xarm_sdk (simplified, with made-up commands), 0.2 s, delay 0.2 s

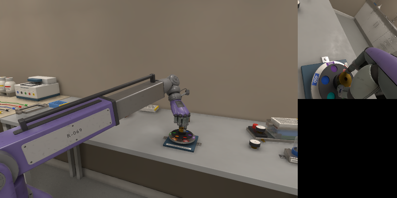R 653 -338 69, 0 -1 -100, -75 -66 0, 10, tips 15 25 122, 15 67 123, 7 33 70, -8 29 65, -17 31 57. Base. Camera -132 -501 431, 88 38 -27, 40 -92 0
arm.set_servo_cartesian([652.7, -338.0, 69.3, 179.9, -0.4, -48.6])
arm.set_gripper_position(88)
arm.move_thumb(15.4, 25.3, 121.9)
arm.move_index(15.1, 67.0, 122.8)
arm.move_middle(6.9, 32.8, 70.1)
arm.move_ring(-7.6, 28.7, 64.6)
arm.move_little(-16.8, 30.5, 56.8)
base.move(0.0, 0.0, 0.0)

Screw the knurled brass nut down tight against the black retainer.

arm.set_servo_cartesian([655.9, -334.1, 69.8, 180.0, -0.1, -25.1])
arm.set_gripper_position(106)
arm.move_thumb(14.9, 22.9, 122.6)
arm.move_index(14.4, 67.3, 123.0)
arm.move_middle(6.9, 32.9, 69.7)
arm.move_ring(-7.6, 27.7, 64.5)
arm.move_little(-16.3, 30.5, 57.5)
base.move(0.0, 0.1, 0.0)
